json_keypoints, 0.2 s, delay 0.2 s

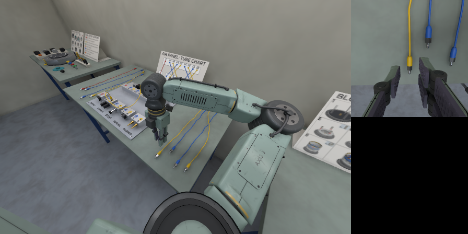R 509 185 922, -10 -1 -99, -34 -94 5, 27. Base. Camera 234 24 1354, 69 22 -69, 30 -95 0
{"arm": {"points": [521.2, 186.2, 1041.5, 516.8, 206.6, 921.0, 500.8, 162.6, 923.3]}, "base": [0.0, 0.0, 0.000]}

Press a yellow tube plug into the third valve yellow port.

{"arm": {"points": [522.3, 179.2, 1014.5, 515.1, 198.6, 894.0, 498.7, 154.8, 897.0]}, "base": [0.0, 0.2, 0.000]}
